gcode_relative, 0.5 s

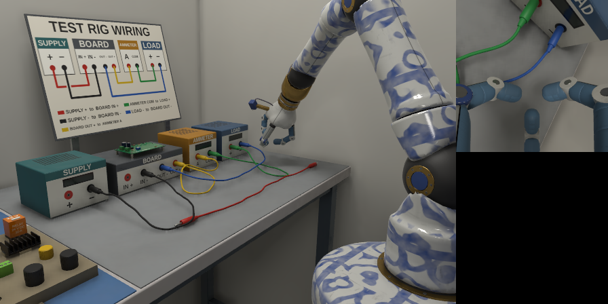R 628 -229 66, 55 -12 -83, 20 -94 27, 26, tips 0 -21 132, 19 10 133, -18 11 133. Base. Camera -138 631 323, 72 -65 -25, -67 -74 0

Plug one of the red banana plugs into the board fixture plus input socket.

G91 G1 X-88.1 Y-7.2 Z-0.9 A-0.3 B0.2 C-28.5 S26.2
